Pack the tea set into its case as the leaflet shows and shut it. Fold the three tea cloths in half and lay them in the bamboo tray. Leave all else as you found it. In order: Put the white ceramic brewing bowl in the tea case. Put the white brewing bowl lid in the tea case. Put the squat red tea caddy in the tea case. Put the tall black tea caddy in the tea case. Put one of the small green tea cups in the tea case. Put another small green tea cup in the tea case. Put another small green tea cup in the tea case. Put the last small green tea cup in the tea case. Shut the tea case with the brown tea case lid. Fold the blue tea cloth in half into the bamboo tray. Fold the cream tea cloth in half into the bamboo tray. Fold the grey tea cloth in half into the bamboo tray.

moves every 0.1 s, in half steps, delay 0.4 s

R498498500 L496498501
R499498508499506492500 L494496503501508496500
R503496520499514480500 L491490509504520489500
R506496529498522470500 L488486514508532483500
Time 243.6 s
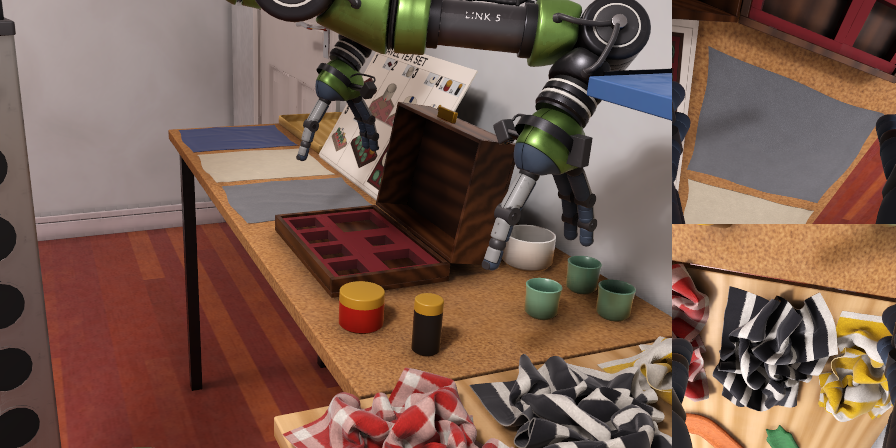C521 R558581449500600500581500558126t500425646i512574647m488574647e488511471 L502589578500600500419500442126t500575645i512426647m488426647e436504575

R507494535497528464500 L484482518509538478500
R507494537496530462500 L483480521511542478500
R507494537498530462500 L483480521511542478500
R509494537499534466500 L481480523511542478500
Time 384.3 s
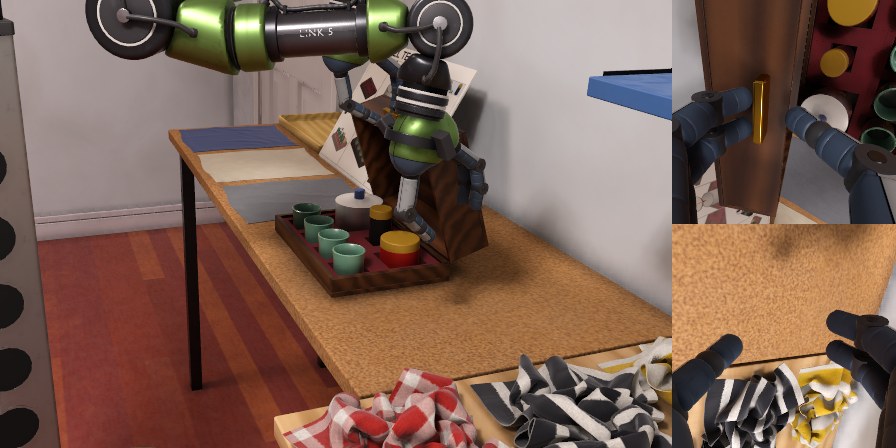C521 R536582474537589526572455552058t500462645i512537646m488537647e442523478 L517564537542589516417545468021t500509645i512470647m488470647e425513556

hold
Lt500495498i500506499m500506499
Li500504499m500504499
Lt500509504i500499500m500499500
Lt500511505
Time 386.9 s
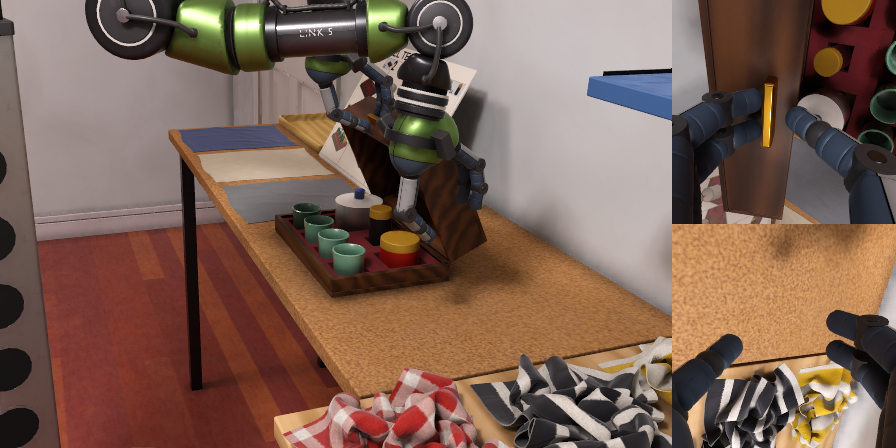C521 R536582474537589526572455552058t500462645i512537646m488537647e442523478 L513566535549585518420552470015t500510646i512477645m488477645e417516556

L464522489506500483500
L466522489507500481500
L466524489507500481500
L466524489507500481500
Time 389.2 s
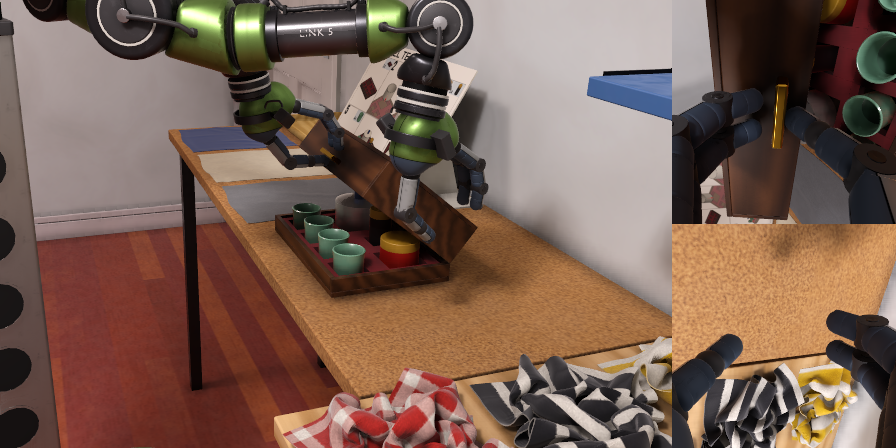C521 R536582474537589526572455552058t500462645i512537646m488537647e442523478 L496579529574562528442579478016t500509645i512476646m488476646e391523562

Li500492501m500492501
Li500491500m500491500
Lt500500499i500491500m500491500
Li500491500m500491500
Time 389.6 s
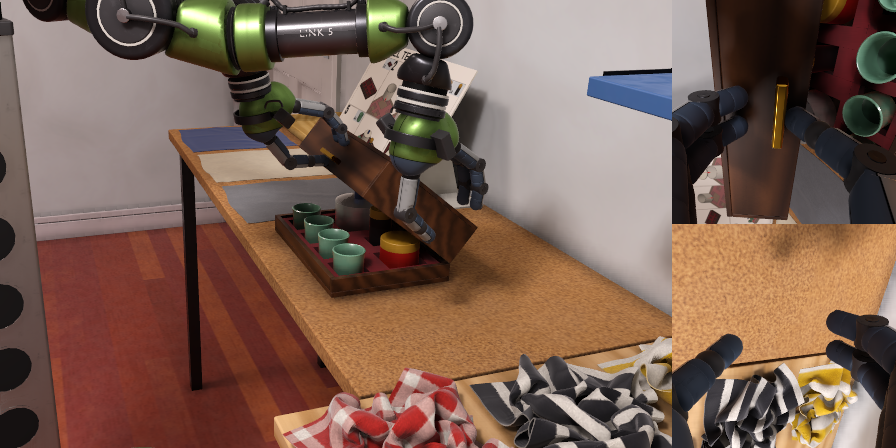C521 R536582474537589526572455552058t500462645i512537646m488537647e442523478 L496579529574562528442579478025t500509645i512467648m488467648e391523562

Lt500501498i500491499m500491499
Li500491499m500491499
Li500491499m500491499
Lt500499500i500492499m500492499
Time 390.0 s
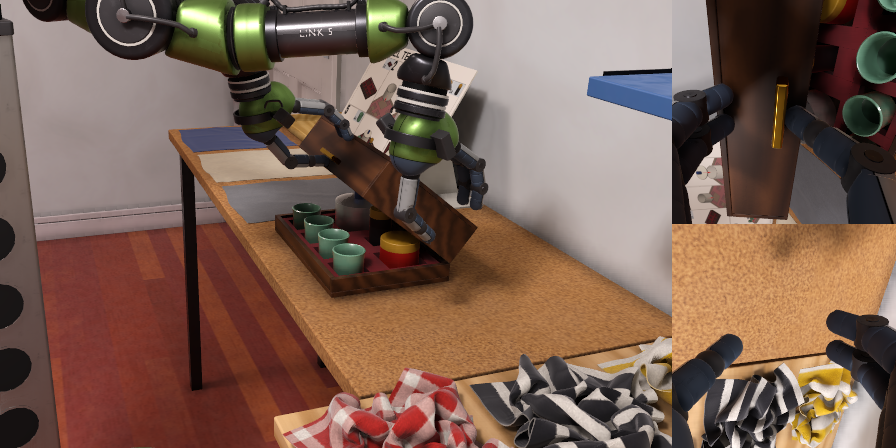C521 R536582474537589526572455552058t500462645i512537646m488537647e442523478 L496579529574562528442579478036t500509646i512456649m488456649e391523562

Lt500498501i500494499m500494499
Lt500496501i500495499m500495499
L496502501t500496501i500496500m500496500
L496504499502500498500
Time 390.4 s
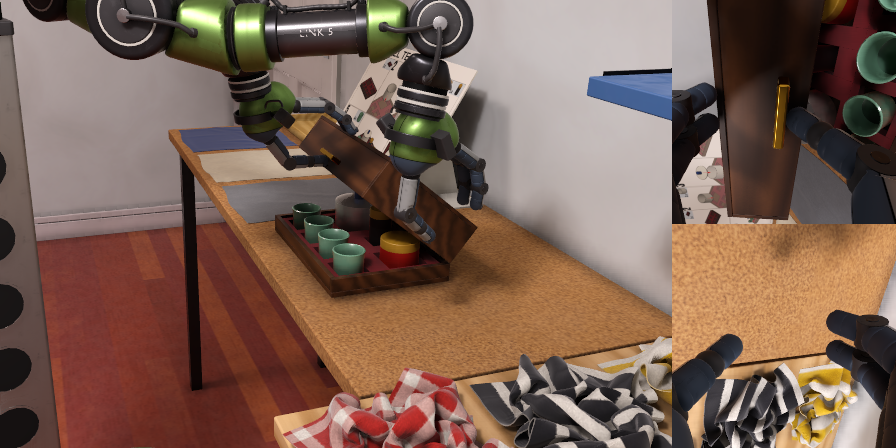C521 R536582474537589526572455552058t500462645i512537646m488537647e442523478 L496579529574562528442579478046t500510644i512446648m488446648e391523562

L492508499501500496500t500498500i500497500m500497500
L490512497503500493500t500500499i500497500m500497500
L485516496503500493500t500502499i500497500m500497500
L483518494503500492500t500503499i500497500m500497500
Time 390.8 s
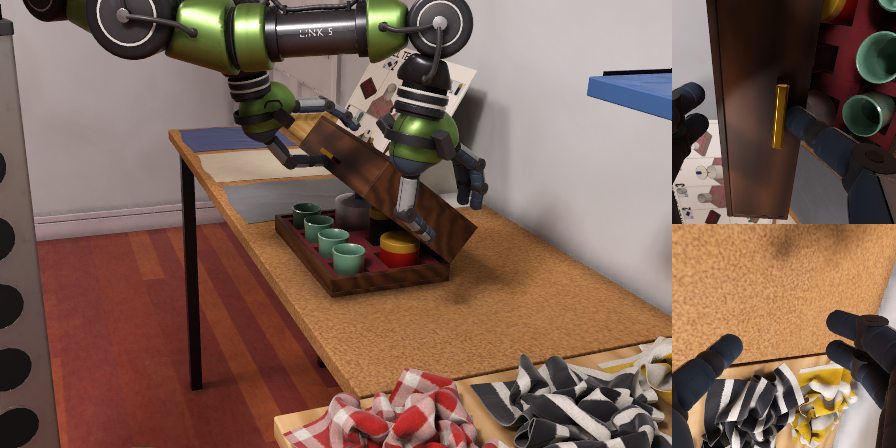C521 R536582474537589526572455552058t500462645i512537646m488537647e442523478 L496579529574562528442579478053t500508646i512438647m488438647e391523562

L481520495503500492500i500497500m500497500
L481522495503500490500
L481522495503500492500
L483520494503500492500t500499501
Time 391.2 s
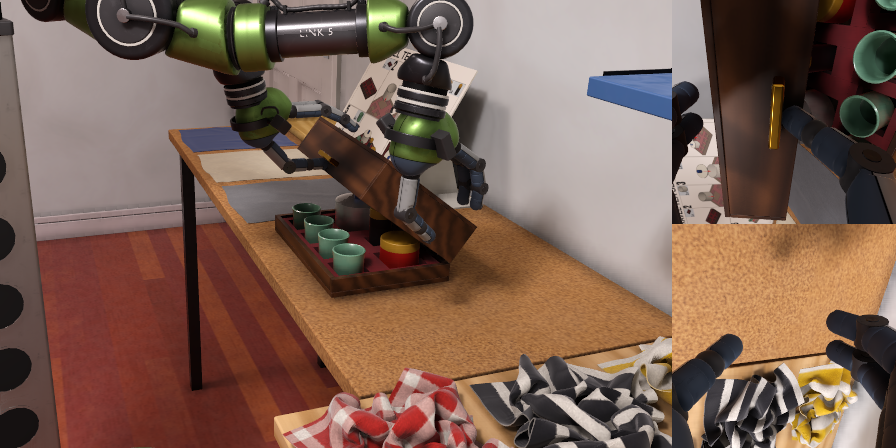C521 R536582474537589526572455552058t500462645i512537646m488537647e442523478 L495580529575560528444580479055t500507646i512435647m488435647e390523563

L487516496t500498501
L490512497501500496500t500497501
Lt500496500
Lt500497499
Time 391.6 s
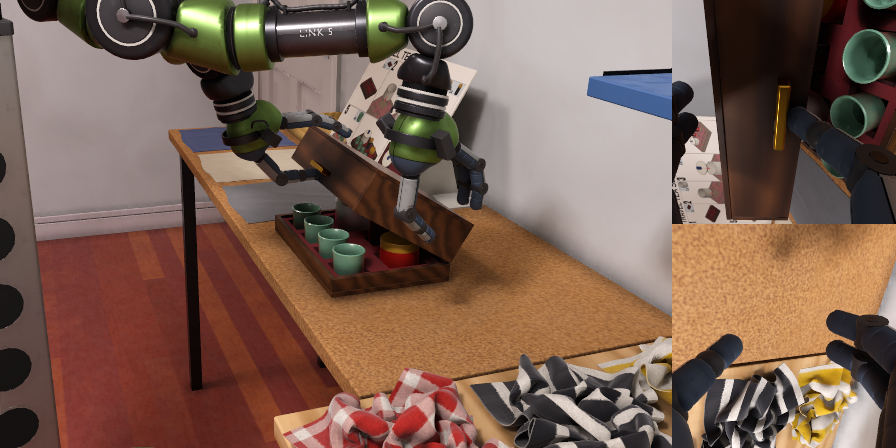C521 R536582474537589526572455552058t500462645i512537646m488537647e442523478 L493584528578556529448583481062t500510645i512431647m488431647e388523564

L496500501500500498500t500498498
Lt500502499
Lt500504499
Lt500504499
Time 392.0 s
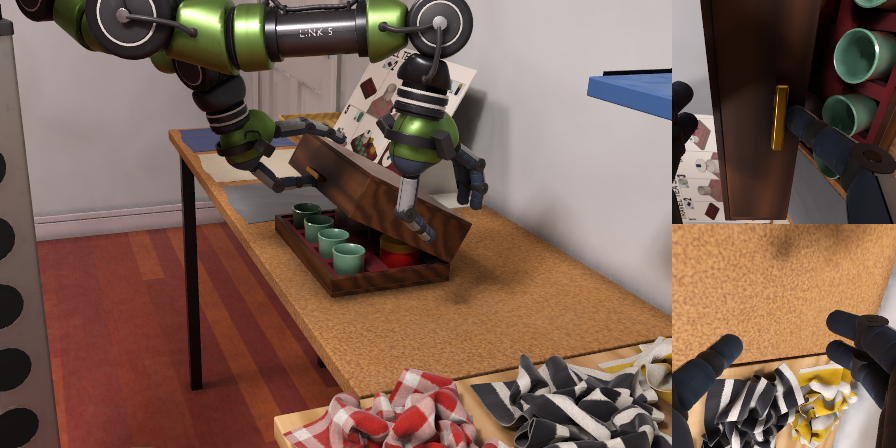C521 R536582474537589526572455552058t500462645i512537646m488537647e442523478 L491586527579553530451585482060t500508647i512431647m488431647e388523564

hold
Lt500499500
Lt500496500
L496500499t500496501
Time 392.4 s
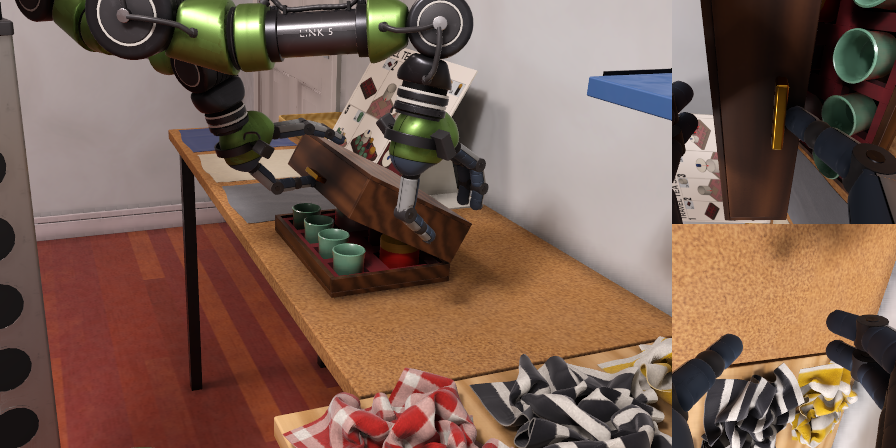C521 R536582474537589526572455552058t500462645i512537646m488537647e442523478 L491587527580552530451585482061t500510645i512431647m488431647e387523564

L494502499t500496501
L492508499t500496501
L490512497t500495500
L490518497502500498500t500495498
L487522496t500499498
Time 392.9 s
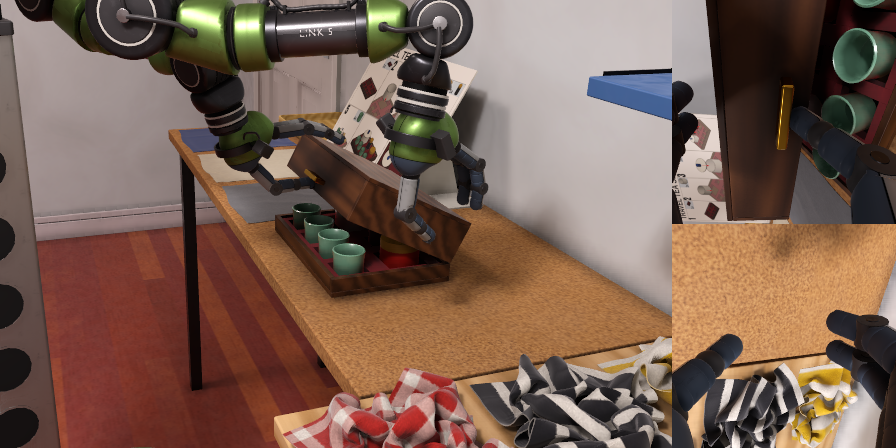C521 R536582474537589526572455552058t500462645i512537646m488537647e442523478 L491587527580552530451585482063t500511646i512431647m488431647e387523564

L485524496t500504499
L485526496t500504499
L485528496500500498500t500504499
L485530496
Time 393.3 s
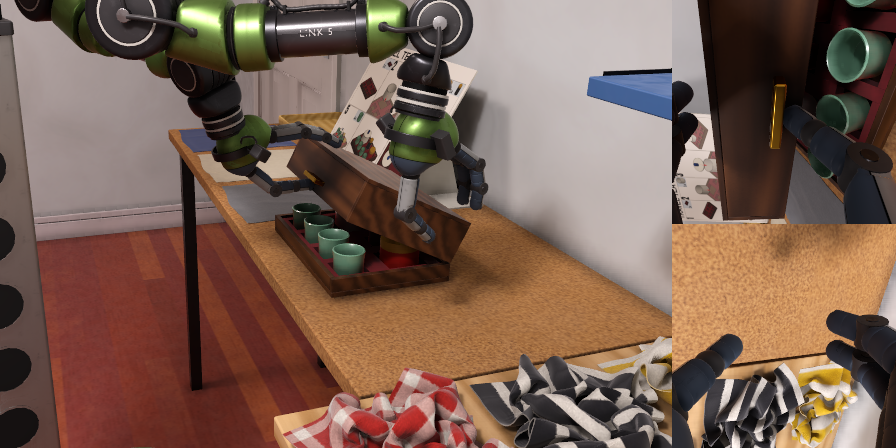C521 R536582474537589526572455552058t500462645i512537646m488537647e442523478 L490588527580552530452586482058t500507647i512431647m488431647e387523564

L485530496500500498500t500499500
L487530496502502498500t500496500
L490530497t500496501
L490530497502500498500t500496501
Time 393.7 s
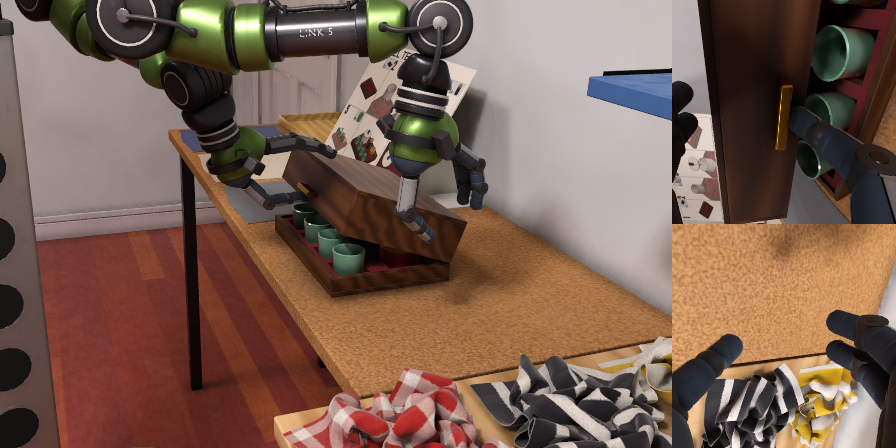C521 R536582474537589526572455552058t500462645i512537646m488537647e442523478 L488593526580551531452586482063t500511645i512431647m488431647e387523564

L492528497500500498500t500496501
L492528497500500498500t500495500
L492524499500500498500t500496498
L492522499t500500499
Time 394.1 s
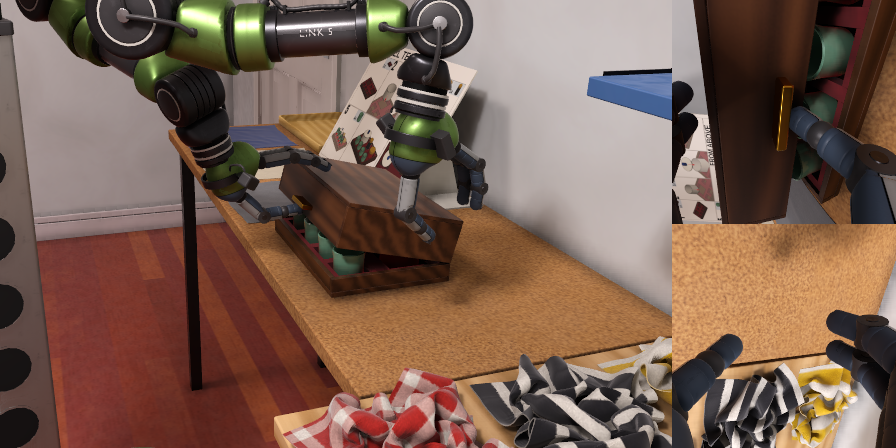C521 R536582474537589526572455552058t500462645i512537646m488537647e442523478 L486598526581550531453587483062t500510646i512431647m488431647e388523563

L494520499501500496500t500504499
L494520499t500504499
L494518499501500496500t500504499
L496514499501500496500t500501499
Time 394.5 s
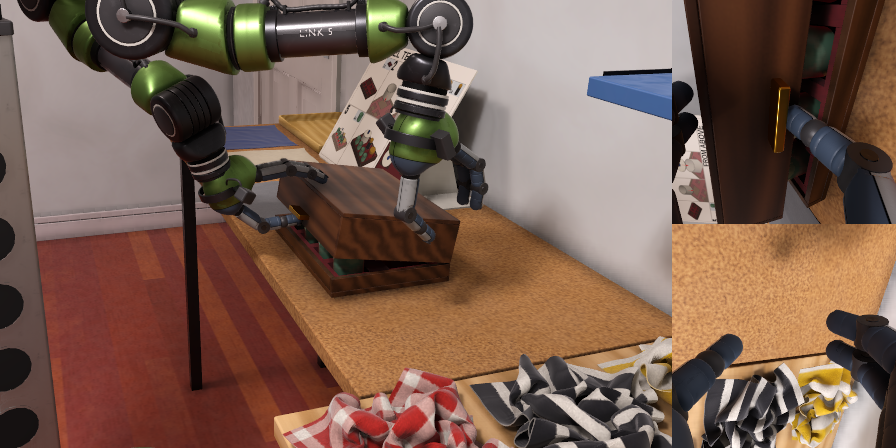C521 R536582474537589526572455552058t500462645i512537646m488537647e442523478 L485602525582549531454587483059t500507647i512431647m488431647e389523562

L496512499t500497498
L496512501501500496500t500492498
L496510501t500493499
L496508501t500495501
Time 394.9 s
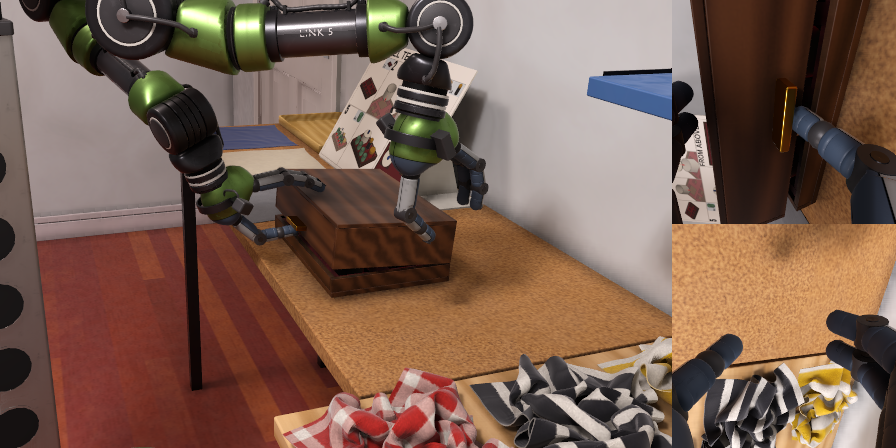C521 R536582474537589526572455552058t500462645i512537646m488537647e442523478 L485606525582547531456588484064t500513646i512431647m488431647e390523561

L496508501500500498500t500496501
L496506501500500498500
L498508500t500499500
L498508500501500496500t500500499
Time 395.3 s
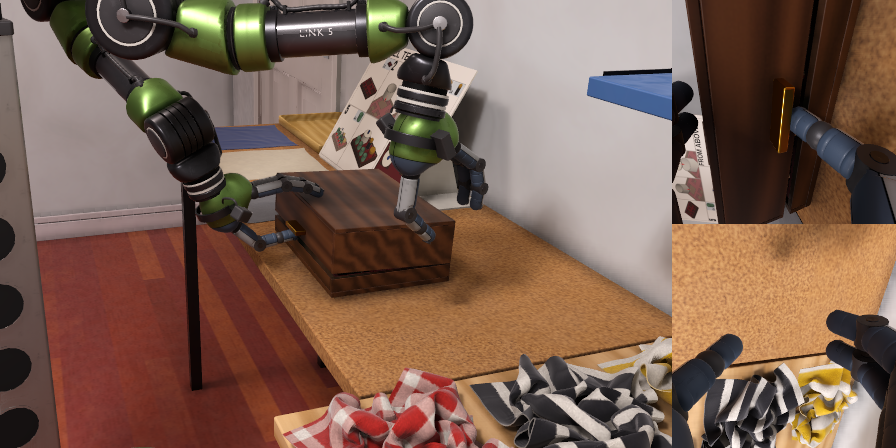C521 R536582474537589526572455552058t500462645i512537646m488537647e442523478 L484608525583545532457589484062t500510645i512431647m488431647e391523560

L498508500t500504499
L498506498501500496500t500504499
Lt500504499
Lt500500499
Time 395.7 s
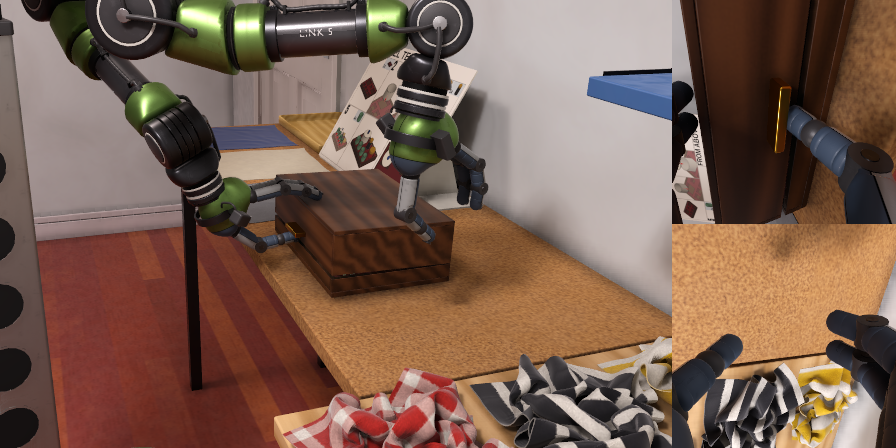C521 R536582474537589526572455552058t500462645i512537646m488537647e442523478 L484609525584544532458590484059t500507646i512431647m488431647e391523560

Lt500498500
hold
hold
Lt500499500
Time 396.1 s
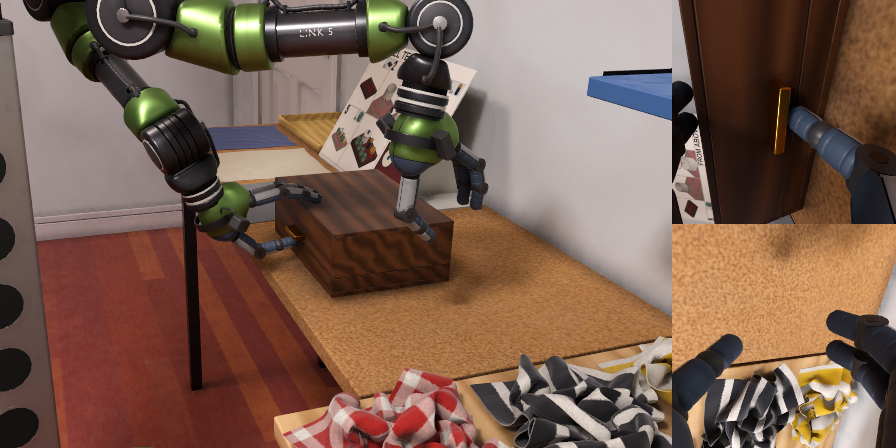C521 R536582474537589526572455552058t500462645i512537646m488537647e442523478 L484610525585543532460591485063t500512645i512431647m488431647e392523559

L496500501
L488500498
L477500495
L462498489
R496498503 L450496487
R496496517 L437488495498500502500
R495494533 L431480514495498507500
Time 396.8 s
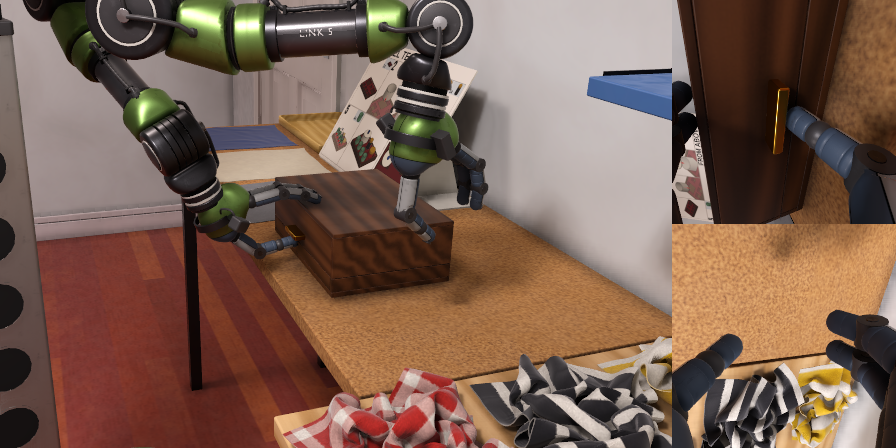C521 R536582474537589526572455552058t500462645i512537646m488537647e442523478 L484610525585542532460591485061t500509645i512431647m488431647e392523559

R491492552 L436468544494496511500
R487490567 L442460573492494515500
R484488583500500502500 L447454595490492518500
R480488596 L451452604490492518500
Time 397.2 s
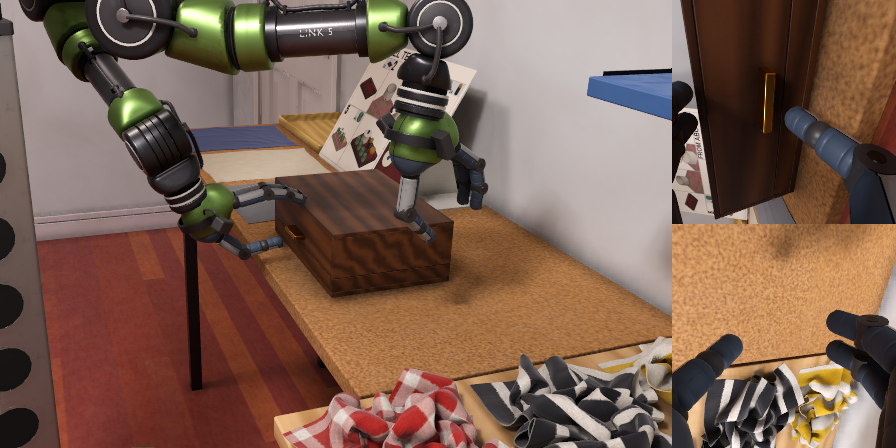C521 R536582474537589526572455552058t500462645i512537646m488537647e442523478 L477610523585543532460590485061t500509645i512431647m488431647e389523561

R471490605 L451452608490492518500
R463492608 L451454610489494520500
R455494610 L449456610489494520500
R449496608502498502500 L449456610487494522500
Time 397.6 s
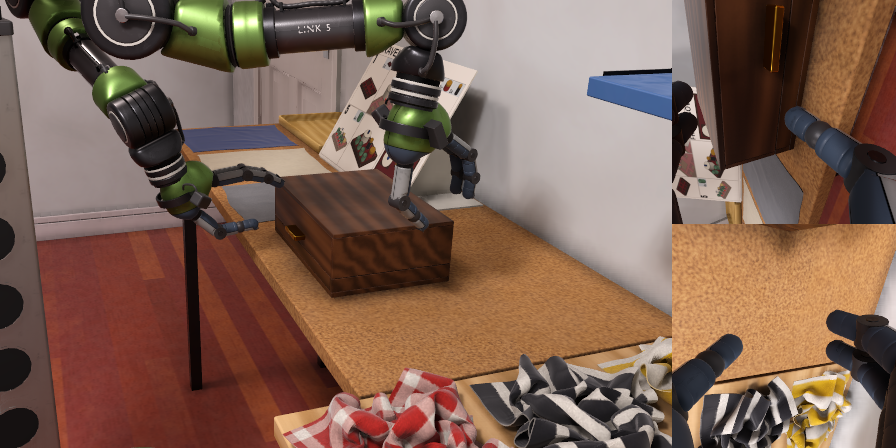C521 R535581484537589526573455552058t500462645i512537646m488537647e441523477 L468605532580550532454586480061t500509645i512431647m488431647e378523573

R443498605 L450456612487492522500
R438500602503498504500 L450458612487492522500
R432500599 L450462612487492522500
R429500597 L450464612487492522500
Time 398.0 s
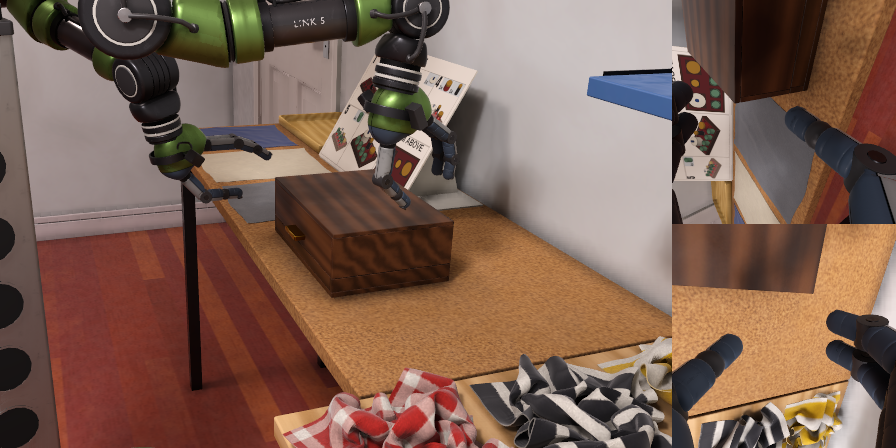C521 R530579501536590525573456552058t500462645i512537646m488537647e438523475 L460598550573561531445579473061t500509645i512431647m488431647e362520582

R425498594 L448470613485492522500
R424498592503500504500 L446474615487492522500
R420498590 L446480615489494520500
R420500590 L444484615490494516500
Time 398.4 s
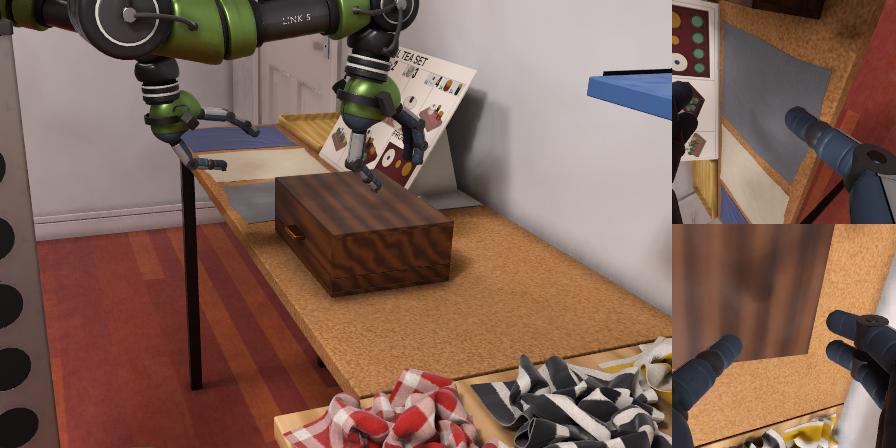C521 R520579517535590526573456552058t500462645i512537646m488537647e437523472 L452591568563572529437569465061t500509645i512431647m488431647e346515575

R420500590503498504500 L440488614490494514500
R418500589 L436490612492492513500
R418500587 L433492611492492513500
R413502585503498504500 L435494607494492513500
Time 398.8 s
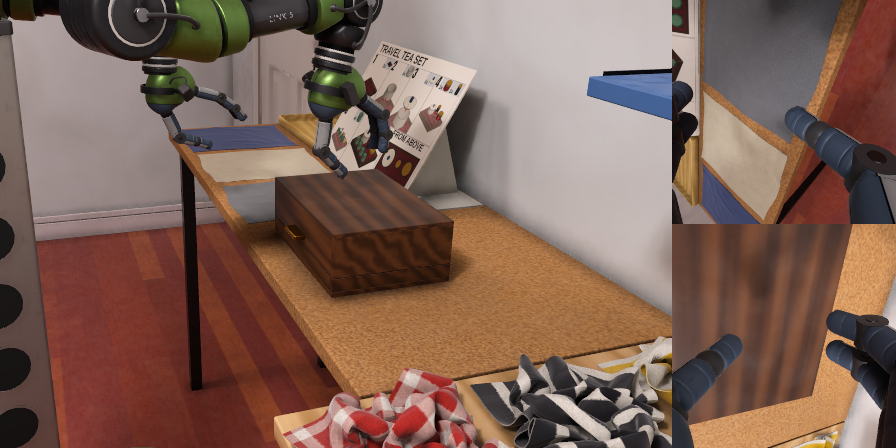C521 R508579532534590526574457552058t500462645i512537646m488537647e439522469 L443587586553581525431558458061t500509645i512431647m488431647e345514555

R413504583 L437494598494494511500
R411504582 L441496592496494511500
R408506578503500504500 L447496580496496511500
R406508574 L452498572495496509500
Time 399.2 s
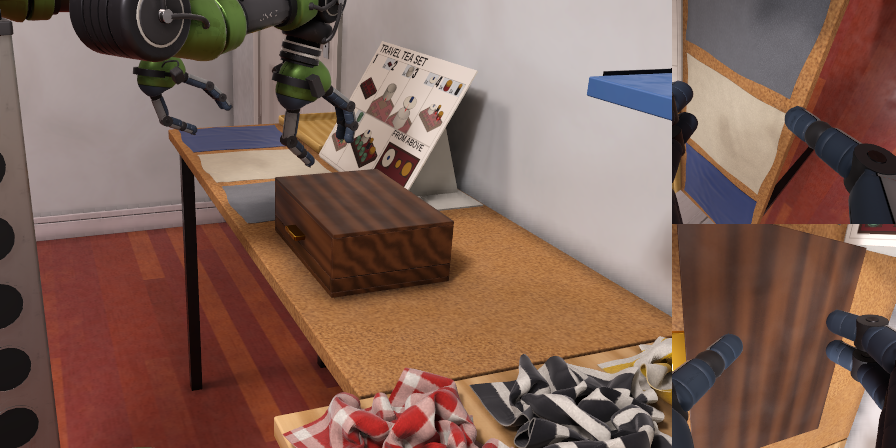C521 R495579546533590527574457552058t500462645i512537646m488537647e442523469 L433585603546586521428551452061t500509645i512431647m488431647e357516542

R403510571503500504500 L460498558495496507500
R403512567503498504500 L466498547497496507500
R408512560 L476498530
R415510555 L486498516
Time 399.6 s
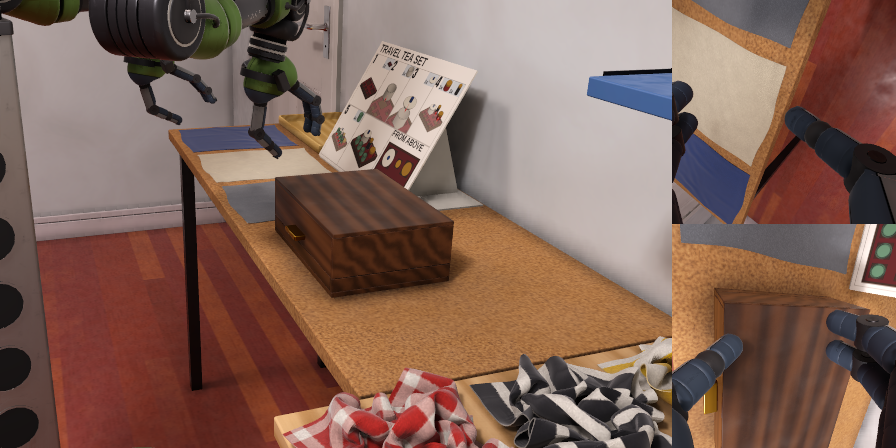C521 R481580560532591528574458552058t500462645i512537646m488537647e446523473 L424585618541589519427545448061t500509645i512431647m488431647e369519543

R424510545
R431508538503500504500
R440508533
R451506525
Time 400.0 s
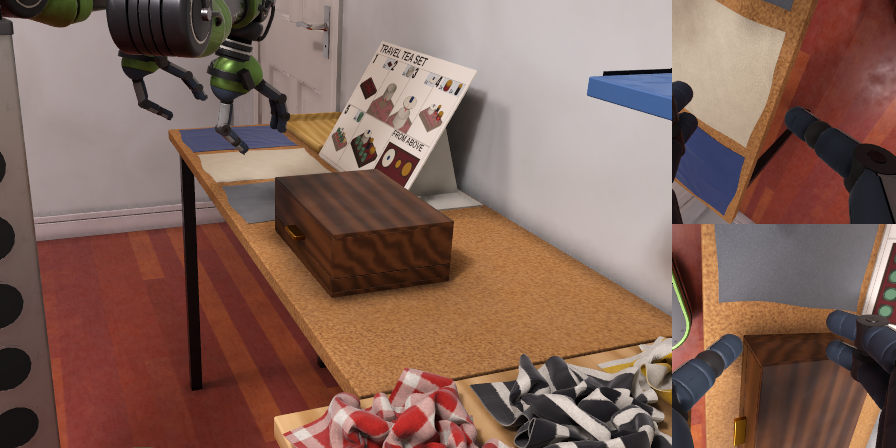C521 R468582570531591528575458552058t500462645i512537646m488537647e448523479 L418585626538591518427542446061t500509645i512431647m488431647e375521547

R468504517
hold
hold
hold
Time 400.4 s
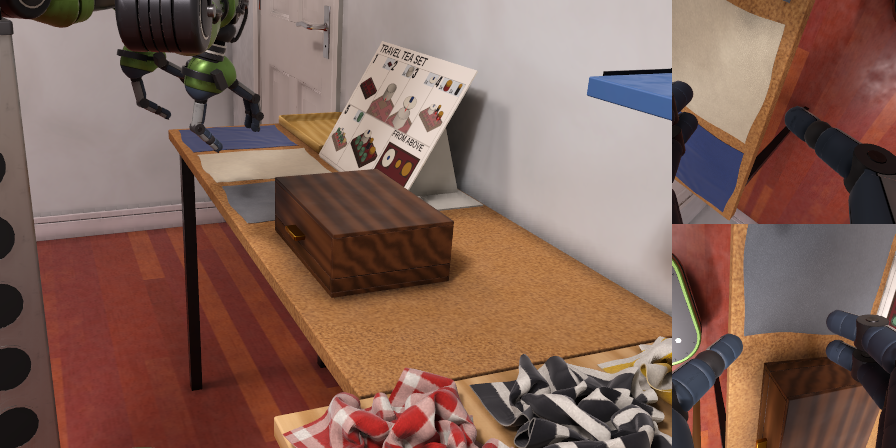C521 R455584578530591529575459552058t500462645i512537646m488537647e448523484 L417585627537591518427541446061t500509645i512431647m488431647e375521547

hold
hold
hold
R499500496 L501500496
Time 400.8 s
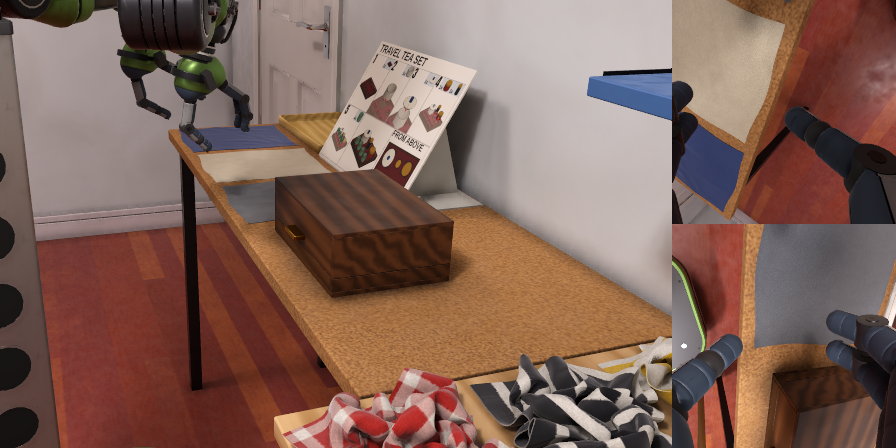C521 R451584580529591529575459552058t500462645i512537646m488537647e448523487 L417585627537591518427541446061t500509645i512431647m488431647e375521547

hold
hold
R499498496
L500498498
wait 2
B501502499
R500500498 B503507498
B507514495
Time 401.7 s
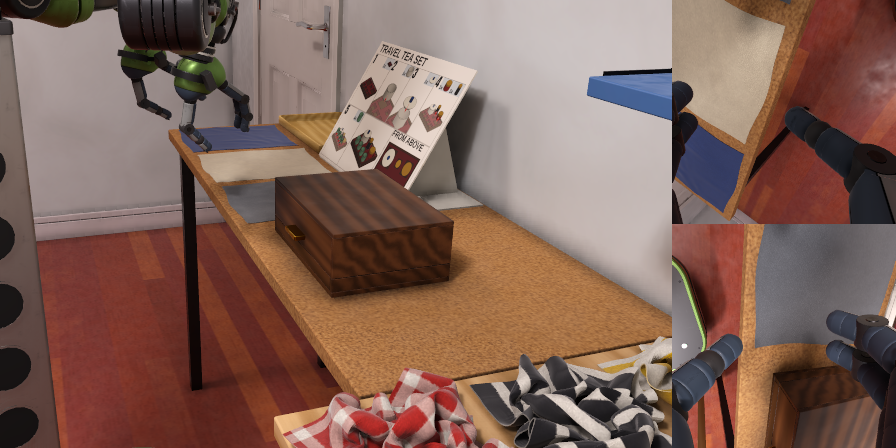C521 R451584580529591529575459552058t500462645i512537646m488537647e448523486 L417585627537591518427541446061t500509645i512431647m488431647e375521547

B512522493
B516529490
B519536488
B522541486
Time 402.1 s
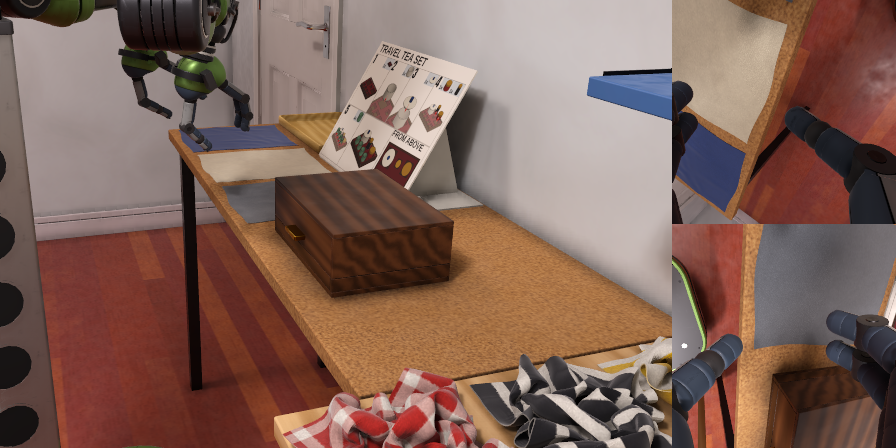C521 R451584580529591530575459551058t500462645i512537646m488537647e448523487 L418585628537591518426541446061t500509645i512431647m488431647e375521549

B525547484
B527551482
B529555481
B531558481
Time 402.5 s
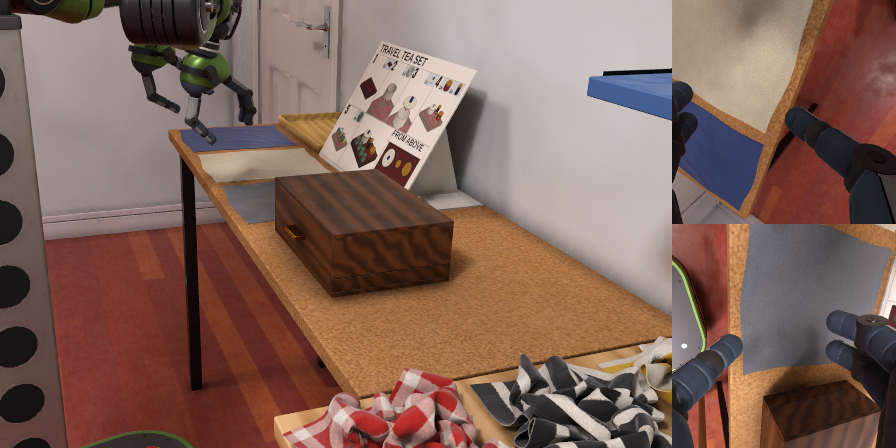C521 R451584595530591528577459549058t500462645i512537646m488537647e445523499 L419585643538591517425541448061t500509645i512431647m488431647e374521563

B533560480
B534561479
B533562478
B533561479
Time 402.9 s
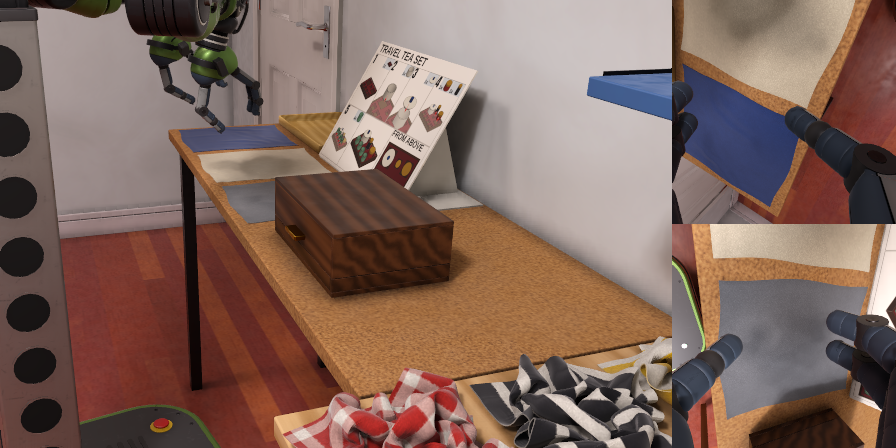C521 R452584618532591527580459544058t500462645i512537646m488537647e442523522 L423585668539591515422541453061t500509645i512431647m488431647e374521589

B532559480
B531557481
B529554481
B527550483
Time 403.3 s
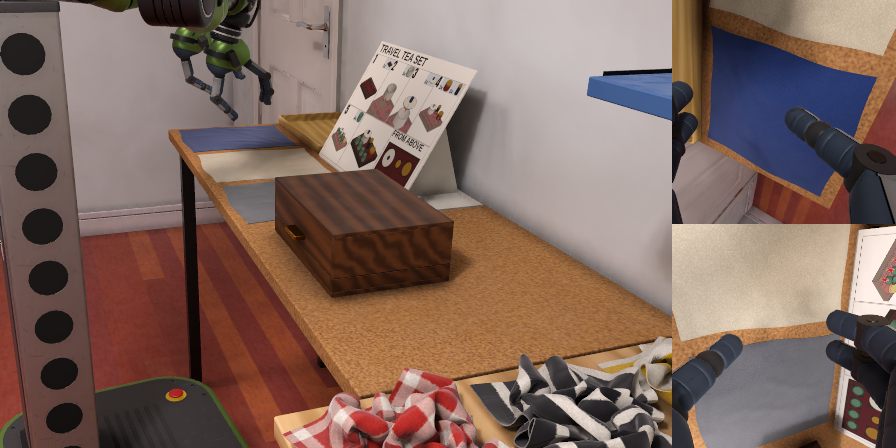C521 R456584645534591524582459539058t500462645i512537646m488537647e439523549 L430585697540591512419541458061t500509645i512431647m488431647e376521621

B524545485
B520539486
B517533488
B514526491
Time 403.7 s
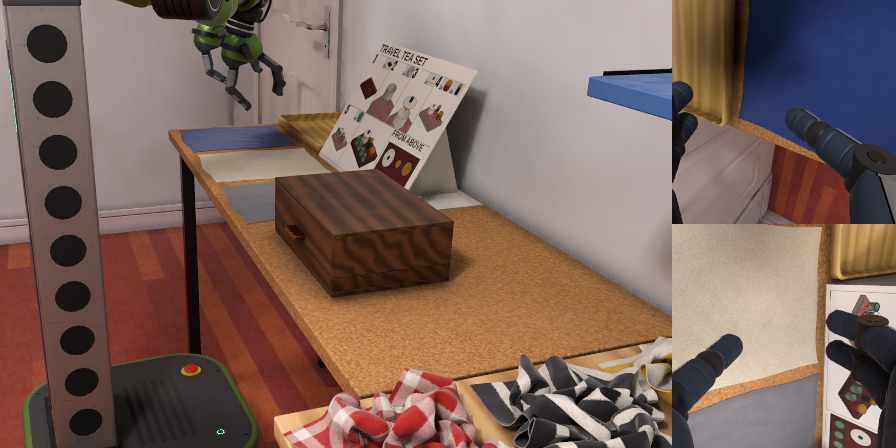C521 R461584669535591522585459534058t500462645i512537646m488537647e438523575 L438585722540591510417541462061t500509645i512431647m488431647e379521650

B511519494
B506512496
hold
hold
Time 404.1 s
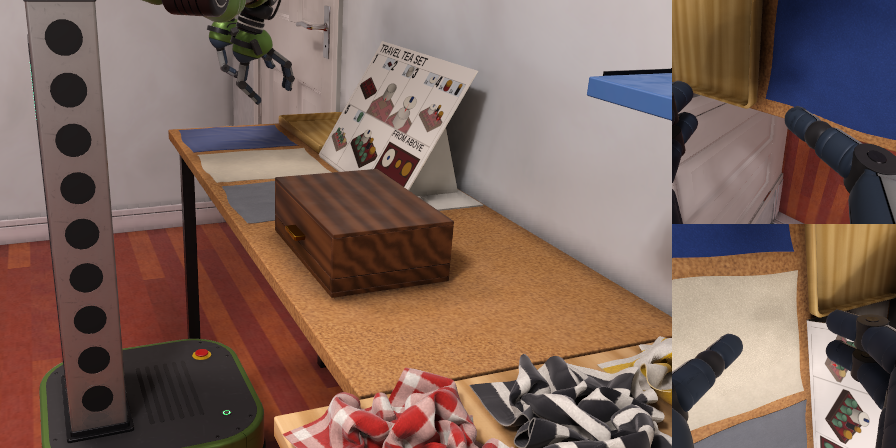C521 R464584685536591521586459531058t500462645i512537646m488537647e438523593 L444585739541591508415541466061t500509645i512431647m488431647e382521671

hold
R490508503499500504500 L491508495499500504500t500529500i500508500m500508500
R484522512497500508500 L486522498497500508500i500511500m500511500
R473534522496498513500 L478536499494500515500i500511499m500511499
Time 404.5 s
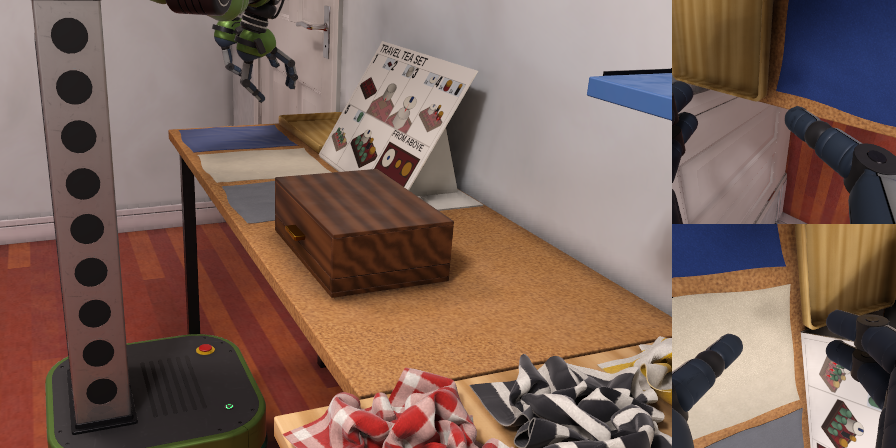C521 R466584689536591520586459530058t500462645i512537646m488537647e438523599 L446585744541591508415541467061t500509645i512431647m488431647e384521677

R467542523494498517500 L471544498494500517500i500510499m500510499
R463546524493498519500 L467548497493500519500i500511500m500511500
R460550520493498519500 L467550493493500521500i500512500m500512500
R458550520493498521500 L467552495493500523500i500512500m500512500
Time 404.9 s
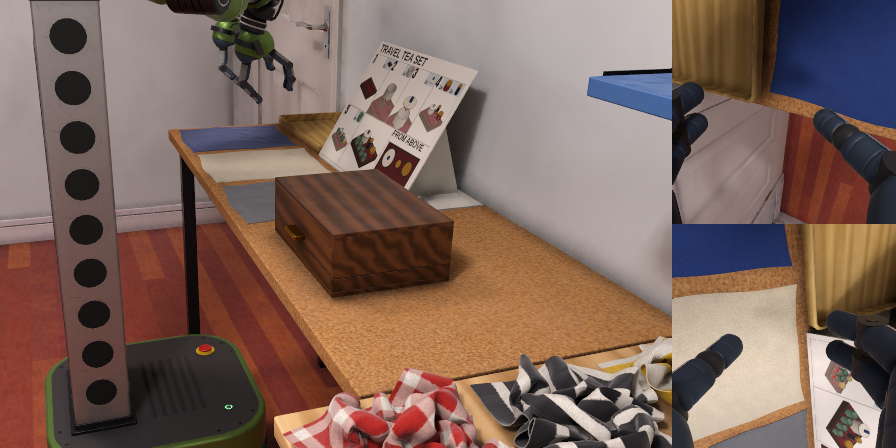C521 R464586689534592520587461531058t500462645i512537646m488537647e438523600 L444587742538592507414538466076t500533646i512440647m488440647e384521677

R458552520493498521500 L469552494493500523500i500512500m500512500
R458552520493498523500 L467554497493500523500t500496500i500501500m500501500
R458552520493498523500 L467554497491502524500t500499500i500502500m500502500
R460552518491500524500 L469554498491502524500t500498500i500502500m500502500
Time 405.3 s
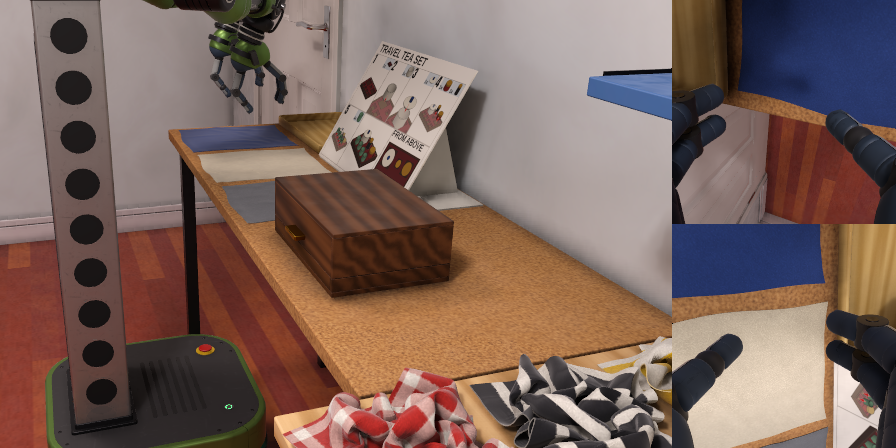C521 R458594693524596516590472533058t500462645i512537646m488537647e440522606 L439595742528596503411528465068t500538645i512453647m488453647e386522680

R462554516491500524500 L473554498491502524500t500495499i500507499m500507499
R469554513491500524500 L479554497493500521500t500501500i500501500m500501500
R477554507493500521500 L486550498495500519500t500503500i500501500m500501500
R486550504496500515500 L492544497496500513500
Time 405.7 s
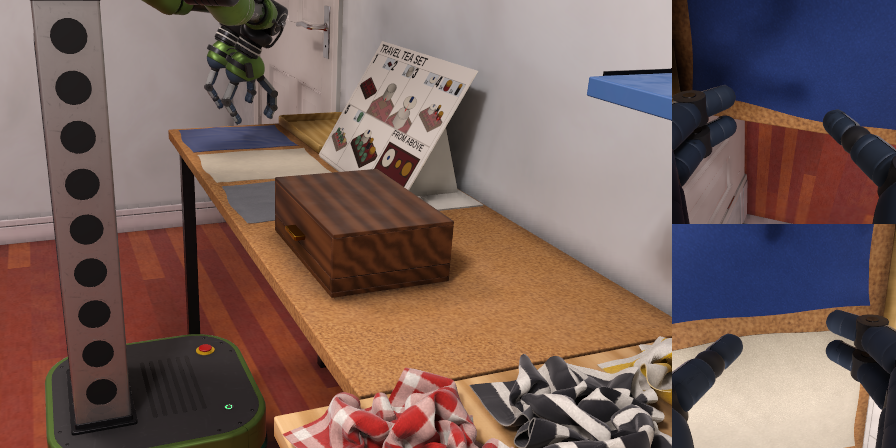C521 R451603697512598512592484535058t500462645i512537646m488537647e441520615 L434604742516599499408514464060t500536645i512459647m488459647e389522683

R492544499 L496538499
R496534499 L497530496
R498524498 L499522496
R497514496 L500512498
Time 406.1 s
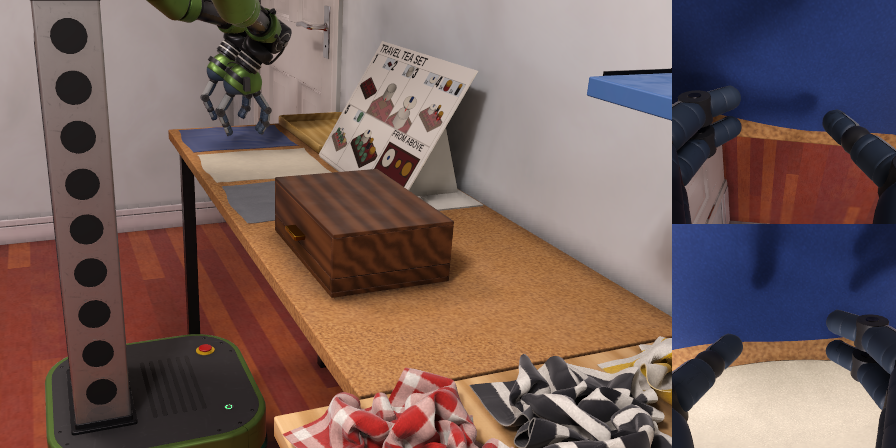C521 R446612699500600507594497535058t500462645i512537646m488537647e444516625 L430612742504600494407502464057t500537645i512463646m488463646e393523689

hold
hold
R500500498
hold
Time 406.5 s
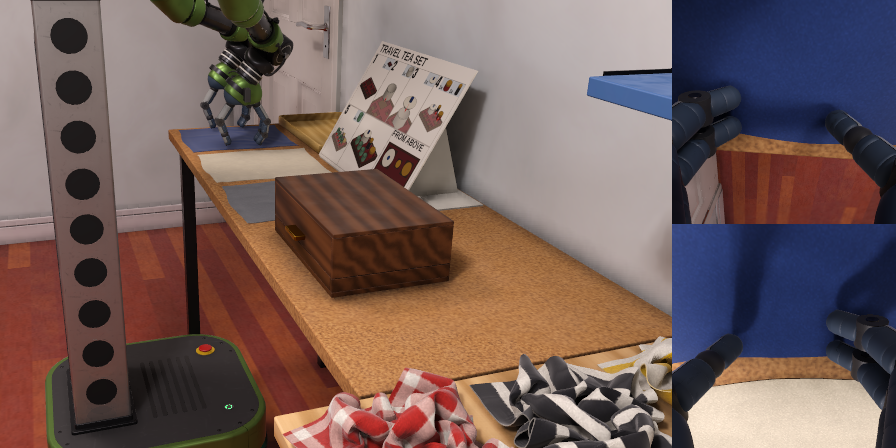C521 R446617699498600507594500535058t500462645i512537646m488537647e446513632 L430617742502600493407500464058t500538645i512463646m488463646e395523692

hold
R500502500 L500502498
R500504502 L500504500
hold
R500502500
hold
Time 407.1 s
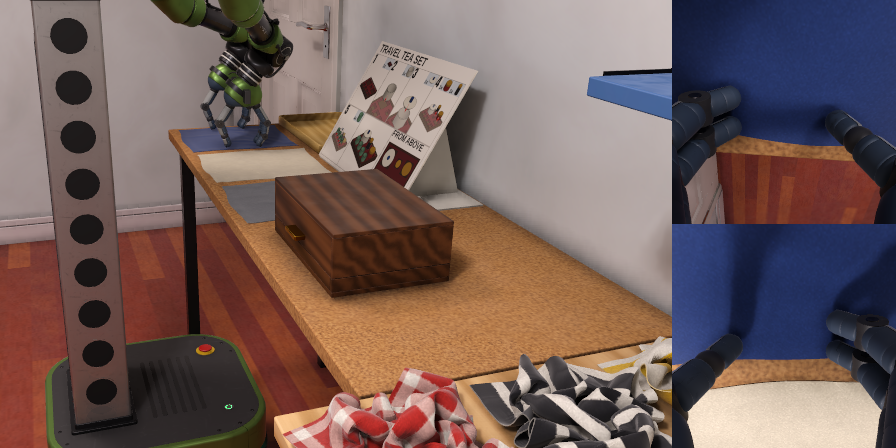C521 R446618699498600507594500535058t500462645i512537646m488537647e446513633 L430618742502600494407500464058t500538645i512463646m488463646e396523692

Lm500500501
hold
Rm500502501
Rt500504500i500496500m500497500 Lt500496500i500504500m500504500
Rt500505500i500495500m500496500 Lt500495500i500505500m500505500
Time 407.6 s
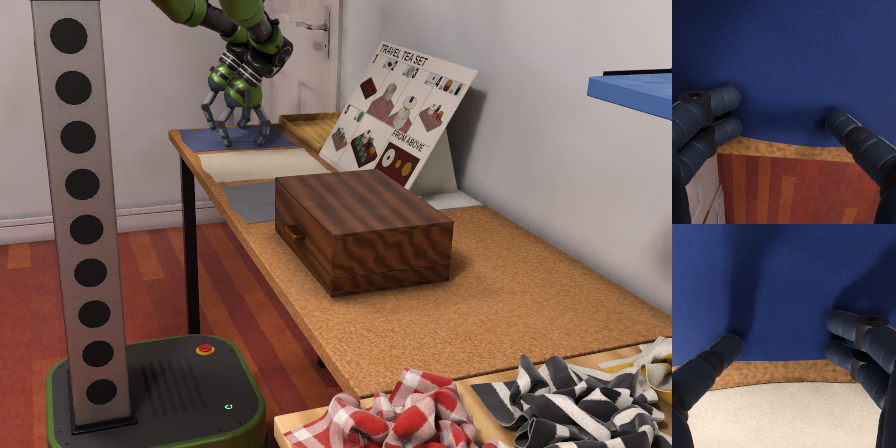C521 R446618699498600507594499535057t500462645i512537646m488536646e446512634 L430618742503600494406500465058t500538645i512463646m488464646e396523693

Rt500505500i500495500 Lt500495500i500505500
Rt500505500i500495500m500496500 Lt500495500i500505500
Rt500505500i500495500m500496501 Lt500495500i500505500m500505500
Rt500505500i500495500m500496501 Lt500495500i500505500
Rt500505500i500495500m500500501 Lt500495500i500505500m500500501
Rt500505500i500495500 Lt500495500i500505500
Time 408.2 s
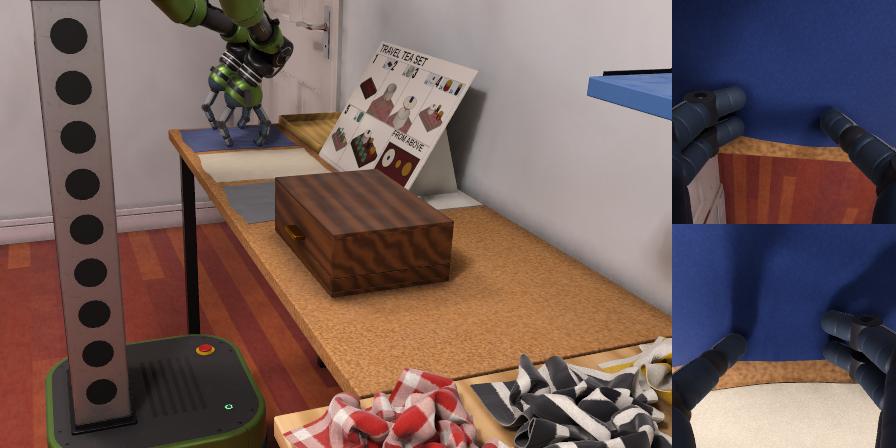C521 R446618699498600507594499535052t500465645i512533646m488535646e446512634 L431618742503600494406501465051t500534645i512467646m488465646e396523693

Rt500505500i500495500 Lt500495500i500505500
Rt500505500i500495500 Lt500495500i500505500
Rt500505500i500495500 Lt500495500i500505500m500501500
Rt500505500i500495500 Lt500495500i500505500
